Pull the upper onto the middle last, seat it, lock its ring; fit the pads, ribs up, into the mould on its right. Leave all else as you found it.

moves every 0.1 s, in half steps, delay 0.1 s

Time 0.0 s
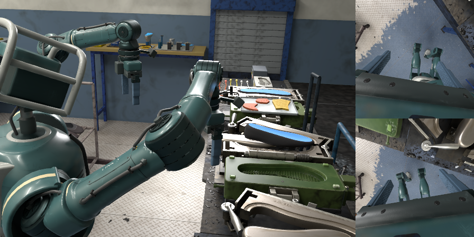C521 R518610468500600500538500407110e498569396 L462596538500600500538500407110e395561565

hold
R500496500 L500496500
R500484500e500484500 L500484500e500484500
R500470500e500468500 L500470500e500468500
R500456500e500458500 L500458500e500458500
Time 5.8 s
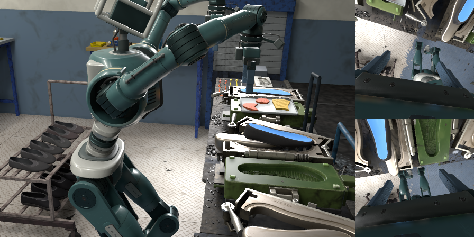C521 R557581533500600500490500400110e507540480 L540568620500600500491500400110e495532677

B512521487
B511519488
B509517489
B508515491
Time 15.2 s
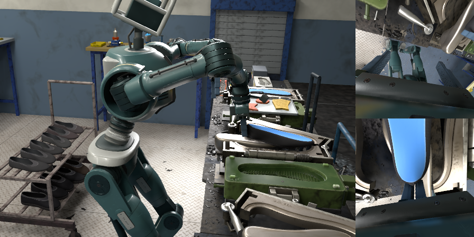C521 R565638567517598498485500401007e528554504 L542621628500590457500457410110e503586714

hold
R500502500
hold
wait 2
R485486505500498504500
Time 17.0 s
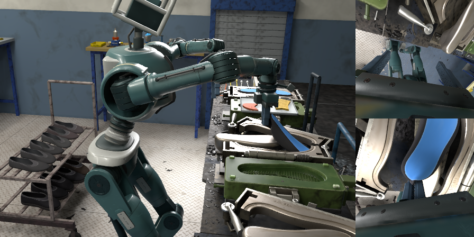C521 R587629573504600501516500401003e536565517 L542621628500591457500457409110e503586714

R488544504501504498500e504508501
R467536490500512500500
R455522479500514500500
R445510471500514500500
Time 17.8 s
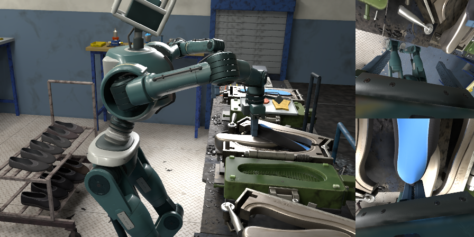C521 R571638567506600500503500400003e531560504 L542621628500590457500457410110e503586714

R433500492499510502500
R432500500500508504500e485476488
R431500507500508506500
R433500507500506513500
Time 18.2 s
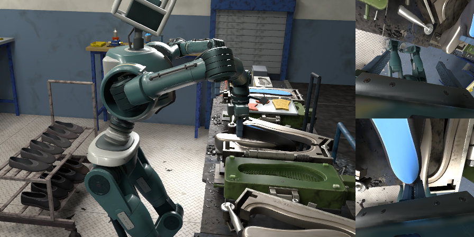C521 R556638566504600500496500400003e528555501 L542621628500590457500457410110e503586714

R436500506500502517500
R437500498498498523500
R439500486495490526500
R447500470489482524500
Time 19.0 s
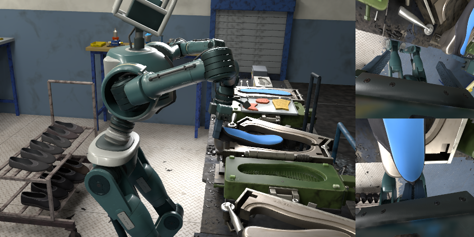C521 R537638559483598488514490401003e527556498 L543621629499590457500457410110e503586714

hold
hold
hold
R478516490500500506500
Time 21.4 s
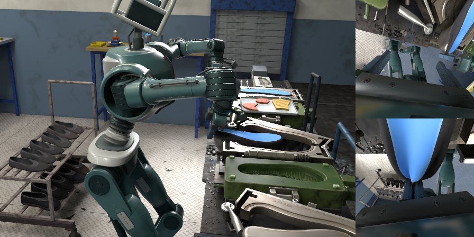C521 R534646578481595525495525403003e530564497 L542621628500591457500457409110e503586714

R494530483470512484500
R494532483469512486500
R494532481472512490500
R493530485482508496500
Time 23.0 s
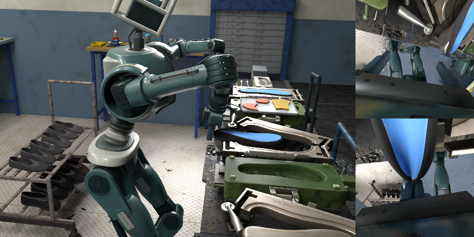C521 R533645576481596521494520402002e529565495 L542621628500591457500457409110e503586714

R483476530529490526500
R487480536528492523500
R491490535524496515500
R496496533518500509500e506526502
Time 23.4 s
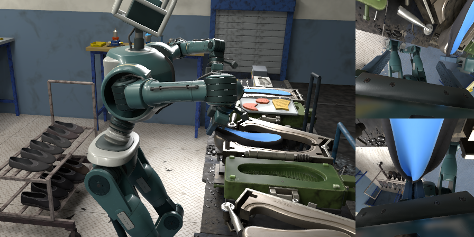C521 R533641580464586537494537407002e529576491 L542621628500591458500458409110e503586714

R494498528511500504500
R490500520506498502500
R488498515
hold
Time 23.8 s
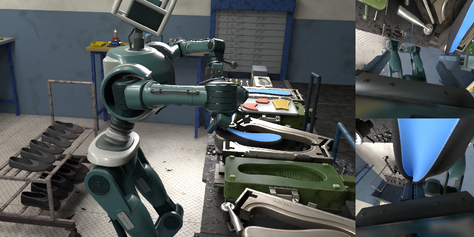C521 R534641582462582543491543410002e530577491 L542621628500591458500458409110e503586714

R488498510498496499500
R488498493488490493500
R488498474476486489500
R490498462470484489500
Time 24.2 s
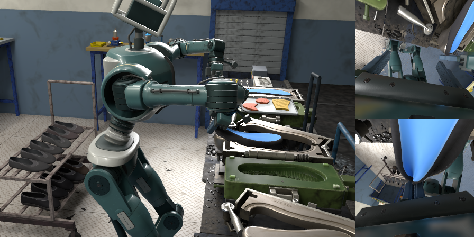C521 R533641580463586536496537407002e530573492 L542621628500591458500458409110e503586714

R493498457470484489500
R495500451468484488500e497456520
R498502448469484486500e495456519
R499504444469486486500e494460517
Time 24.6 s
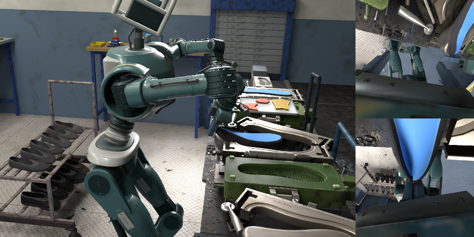C521 R533641570468594511508515401002e529565496 L542621628500590457500457410110e503586714

R499504444471488487500
R499504444472488490500
R497502452477490492500
R495500468487494495500
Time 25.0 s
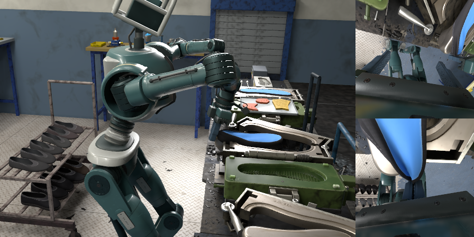C521 R535641560476597490517494402002e528559498 L542621629500590457500457410110e503586714

hold
hold
hold
R499484502503508491500
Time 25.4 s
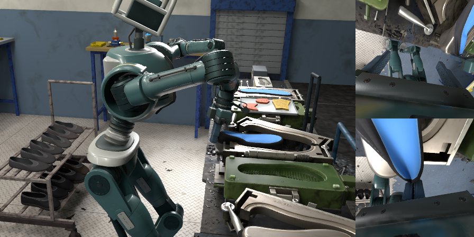C521 R535641558478597487519491402002e528559498 L542621629500590457500457410110e503586714

R509470510510516480500
R517476517512520474500
R523488525510522472500e487470506
R529494532507524470500
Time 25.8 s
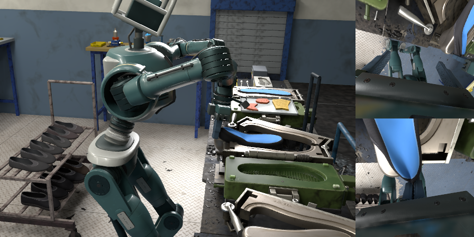C521 R538638561491599495506495400002e525554497 L542621628500590457500457410110e503586714

R532496533505524470500
R532500533503522469500
R531500531504520472540
R518498520503512482540
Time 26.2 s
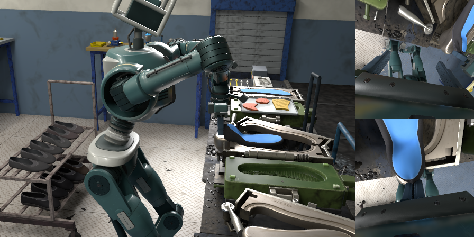C521 R544637568512599497489499401002e525549504 L542621628500591457500457409110e503586714

R506494507500504494540
R500494500501500498540
R500494500500500500535
R500496500
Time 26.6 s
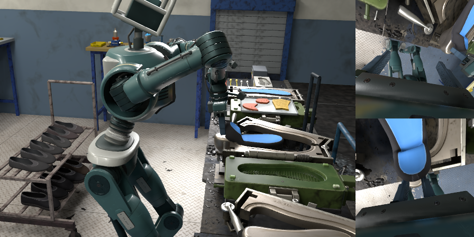C521 R546636569517598498485500401037e525547505 L542621628500590457500457410110e503586714

R500496500
hold
hold
hold
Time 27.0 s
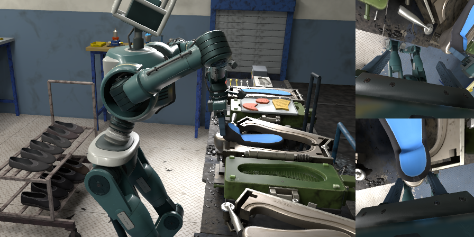C521 R546636569517599497485500401058e525547505 L542621628500590457500457410110e503586714

hold
R496504500500500489500
R489506500499500480500
R487506501498500478500
R489506502497500480500
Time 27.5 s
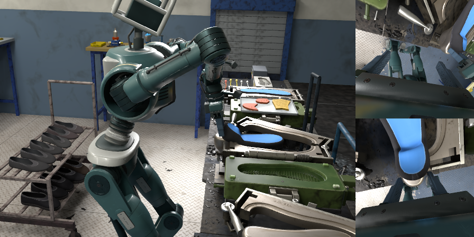C521 R544637570528596496485500401058e523544508 L542621628500590457500457410110e503586714

R494502500499500487500
R498500499
hold
hold
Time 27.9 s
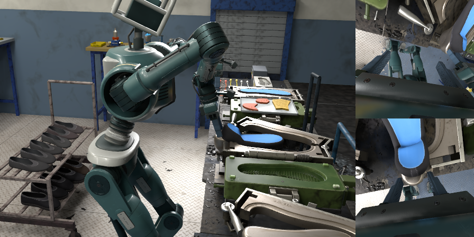C521 R543637570534594495485501401058e523543511 L542621628500590457500457410110e503586714

R502502501500500511486
R503502499502500522500
R503502497503500527500e507520475
R503502497503500527500
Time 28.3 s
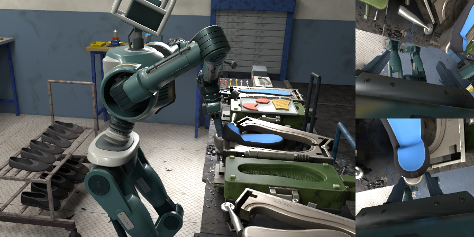C521 R543637569521598497485500401044e524546507 L542621628500590457500457410110e503586714

R503502499503500527500
R504502500504500523500
R503500499503500514500
hold
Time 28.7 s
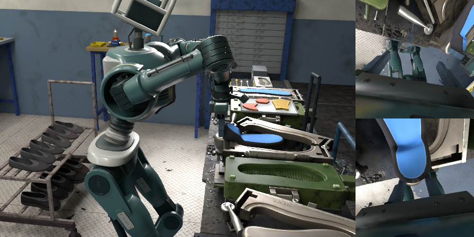C521 R544638569505600500485500401044e526551503 L542621628500590457500457410110e503586714

hold
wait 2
R500502500
R500504500
R500506500
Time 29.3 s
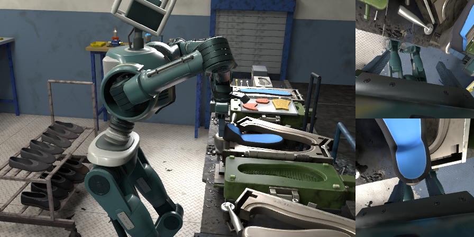C521 R544638569505600500485500401044e526551503 L542621628500590457500457410110e503586714

R500506500
R500506500
hold
R500504500
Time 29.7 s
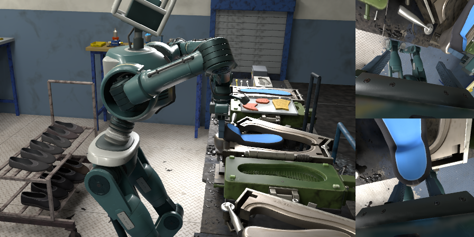C521 R544639569505600500485500401044e527552503 L542621628500590457500457410110e503586714

R500506500
R500506500
R500506500
R500500500
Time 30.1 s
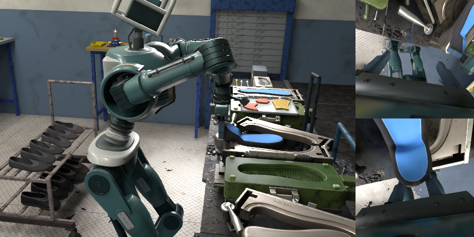C521 R544639569505600500485500401044e527552503 L542621628500590457500457410110e503586714

hold
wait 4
R501498503498512499520
R503498503498524499500
R504498506500526500500
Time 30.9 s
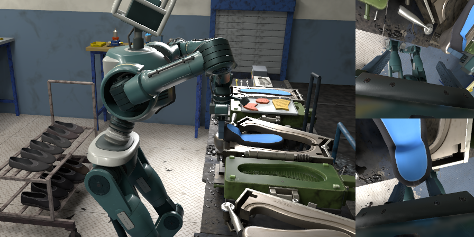C521 R544639569505600498479500402051e527551505 L542621628500590457500457410110e503586714

R506500507500526500500
R508500507500524500500
R506500507500522500500
R502500505500514500500
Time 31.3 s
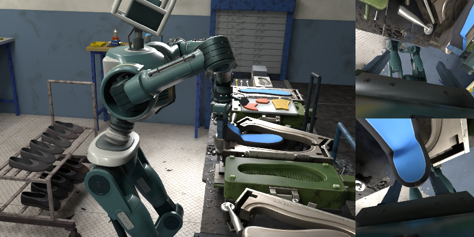C521 R545639571505600498461500408064e527551507 L542621628500590457500457410110e503586714

hold
hold
hold
R501500498500500500460
R500500500500500500460
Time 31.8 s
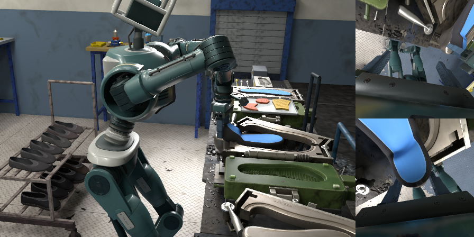C521 R546639571505600497457500410064e527551507 L542621628500590457500457410110e503586714

R500500500500500500460
R500500500500500500490
R500502500500500500490
R500502500500500500490
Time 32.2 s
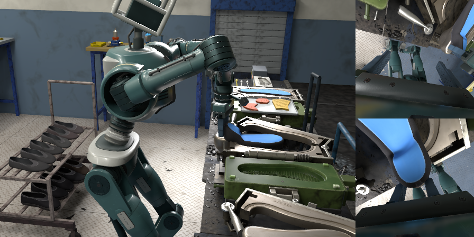C521 R546639571505600497457500410041e527551507 L542621628500590457500457410110e503586714

R500500500500500500490
R500500500500500500490
R500500500500500500490
hold
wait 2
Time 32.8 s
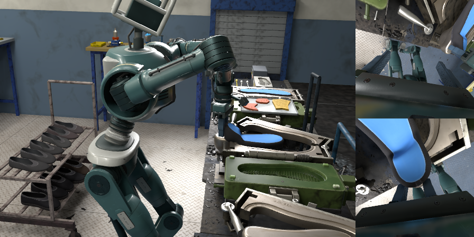C521 R546639571505600497457500410031e527551507 L542621628500590457500457410110e503586714

hold
R500500500500500500497
hold
hold
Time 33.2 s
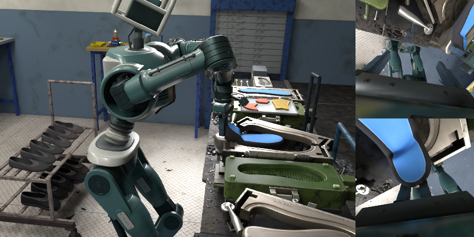C521 R546639571505600497457500410019e527551507 L542621628500590457500457410110e503586714

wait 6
R500500500500500500491
R500502500500500500491
R500502500500500500492
R500500500500500500495
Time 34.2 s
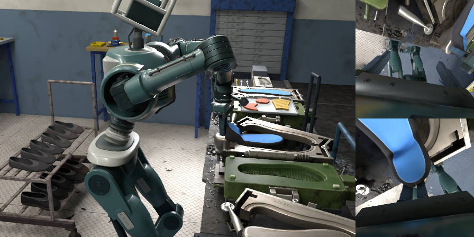C521 R546639571505600498457500410010e527551507 L542621628500590457500457410110e503586714

R500500500500500500495
hold
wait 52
R500500500500500500505
R500498500
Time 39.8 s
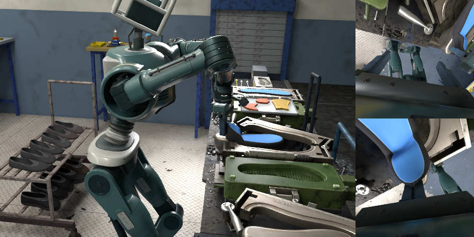C521 R546639571505600498457500410004e527551507 L542621628500590457500457410110e503586714

R500498500500500500495
R500500500
hold
hold
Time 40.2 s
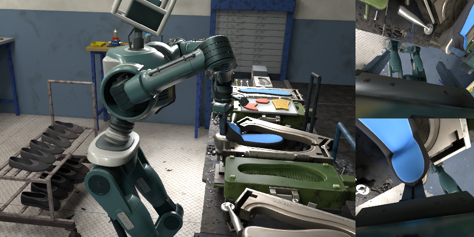C521 R546639571505600498457500410003e527551507 L542621628500590457500457410110e503586714

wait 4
R500500500500500500510
R500500500500500500505
R500500500500500500495
hold
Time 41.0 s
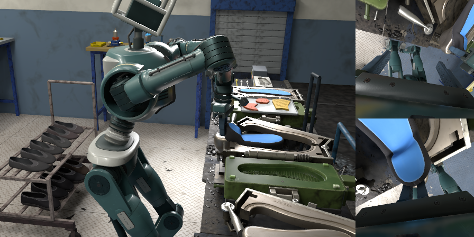C521 R546639571505600498457500410008e527551507 L542621628500590457500457410110e503586714

hold
hold
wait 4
R492494497501488503500
R484490496502476507500
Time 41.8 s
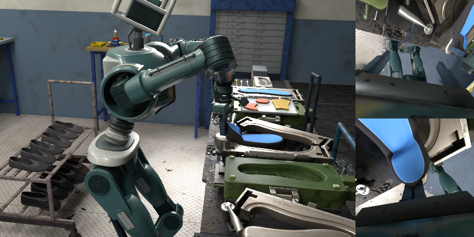C521 R546639571505600498458500409003e527551506 L542621628500590457500457410110e503586714

R479490494503470510500
R476492491503470510500e495504479
R475496487501470509500
R474498484501470509500
